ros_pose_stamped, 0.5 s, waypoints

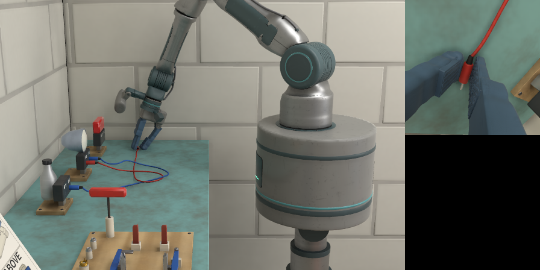R 585 -239 13, 34 15 -93, 85 37 37, 13. Base. Camera 199 1621 552, 8 -96 -26, -100 -8 0
pose: {position: {x: 0.5848, y: -0.2386, z: 0.0130}, orientation: {x: 0.541, y: 0.820, z: 0.158, w: 0.103}}
gripper: {position: 0.0132}
base: {forward: 0.0000, left: 0.0000, turn_left: 0.000}

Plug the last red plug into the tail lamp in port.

pose: {position: {x: 0.5844, y: -0.2386, z: 0.0091}, orientation: {x: 0.541, y: 0.820, z: 0.158, w: 0.104}}
base: {forward: -0.0001, left: 0.0000, turn_left: 0.000}
